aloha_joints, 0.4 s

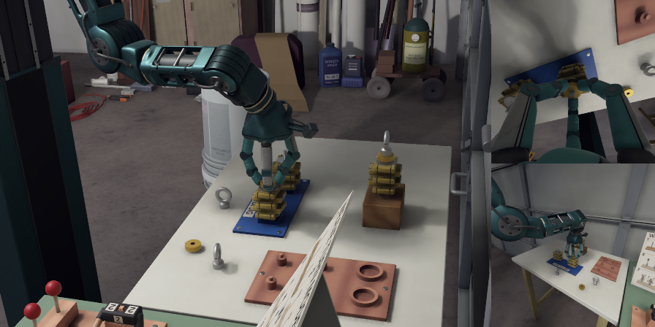R joints 5 19 77 35 -75 118, 525 19 90, -1 0 -100, -60 -80 0, 21, tips 0 -17 151, 14 8 150, -20 12 153. Torso joints 810. Base. Camera 1071 -977 647, -47 78 -42, 87 49 -5
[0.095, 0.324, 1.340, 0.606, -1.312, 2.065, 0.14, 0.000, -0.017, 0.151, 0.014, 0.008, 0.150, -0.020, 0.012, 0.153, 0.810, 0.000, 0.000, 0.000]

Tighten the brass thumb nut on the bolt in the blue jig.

[0.098, 0.317, 1.350, 0.605, -1.311, 2.070, 0.16, 0.000, -0.019, 0.151, 0.016, 0.009, 0.151, -0.021, 0.012, 0.153, 0.810, 0.000, 0.000, 0.000]
